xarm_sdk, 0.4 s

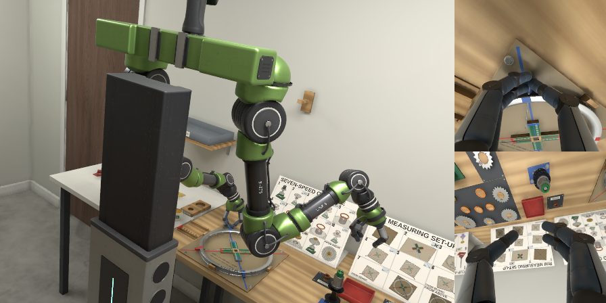R 455 -516 324, 37 -4 -93, 10 99 0, 38, tips 0 -28 145, 12 27 147, -12 27 147. L 613 112 22, 0 -1 -100, 53 -85 1, 0, tips 0 5 143, 12 -6 145, -12 -9 146. Base. Camera -752 -695 914, 79 52 -31, 59 -80 16
right.set_servo_cartesian([454.9, -516.3, 324.1, 179.9, 21.9, 174.1])
right.set_gripper_position(256)
right.move_thumb(0.0, -28.2, 145.4)
right.move_index(11.5, 26.7, 146.6)
right.move_middle(-11.5, 27.2, 146.7)
left.set_servo_cartesian([612.8, 111.6, 21.7, 179.5, 0.4, 32.1])
left.set_gripper_position(0)
left.move_thumb(0.0, 5.3, 143.3)
left.move_index(11.5, -6.0, 145.1)
left.move_middle(-11.5, -8.8, 145.7)
base.move(0.0, 0.0, 0.0)

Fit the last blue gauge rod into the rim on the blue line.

right.set_servo_cartesian([455.0, -516.1, 324.2, 179.9, 21.9, 174.1])
right.set_gripper_position(260)
right.move_thumb(0.0, -28.4, 145.4)
right.move_index(11.5, 27.1, 146.6)
right.move_middle(-11.5, 27.1, 146.8)
left.set_servo_cartesian([604.2, 114.1, 17.9, 180.1, 0.8, 37.6])
left.set_gripper_position(65)
left.move_thumb(0.0, 15.4, 145.3)
left.move_index(11.5, -14.6, 146.2)
left.move_middle(-11.5, -15.2, 146.7)
